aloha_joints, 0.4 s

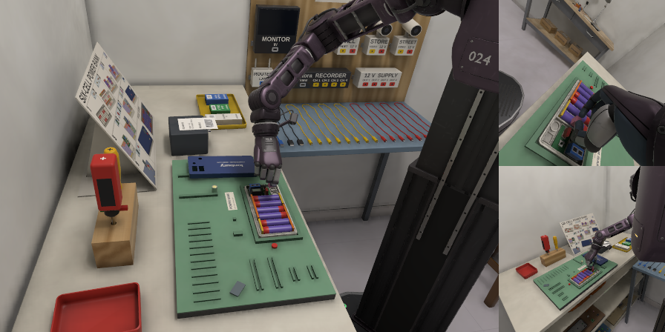R joints -32 57 2 99 92 -44 -70, 283 -332 69, 1 0 -100, 60 80 1, 2, tips 15 27 91, 16 47 92, 6 38 54, -9 35 49, -18 34 44. Torso joints 871. Base. Camera 871 126 603, -62 -56 -55, -70 71 7
[-0.556, 0.996, 0.027, 1.726, 1.614, -0.760, -1.217, 0.03, 0.015, 0.027, 0.091, 0.016, 0.047, 0.092, 0.006, 0.038, 0.054, -0.009, 0.035, 0.049, -0.018, 0.034, 0.044, 0.871, 0.000, 0.000, 0.000]

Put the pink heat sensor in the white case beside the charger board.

[-0.630, 0.958, 0.076, 1.656, 1.701, -0.790, -1.415, 0.00, 0.016, 0.032, 0.088, 0.016, 0.042, 0.090, 0.006, 0.038, 0.054, -0.009, 0.035, 0.048, -0.018, 0.034, 0.045, 0.871, 0.000, 0.000, 0.000]
